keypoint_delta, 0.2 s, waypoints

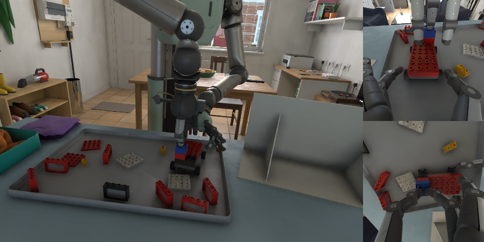R 20 298 574, 1 100 0, 27 0 96, 5, tips 0 -11 145, 23 78 145, 0 12 147, -23 78 145. L 65 361 676, -24 44 -87, -95 8 30, 87, tips 0 54 145, 23 -102 129, 0 -52 146, -23 -102 129. Base. Camera 410, 2 38 92, 100 -6 0

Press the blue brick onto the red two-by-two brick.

R500502500502500504499500494t500512495i500500500m500479490r500500500 L498495515496500501504500498t500500500i500500500m500500500r500499500 B500500500
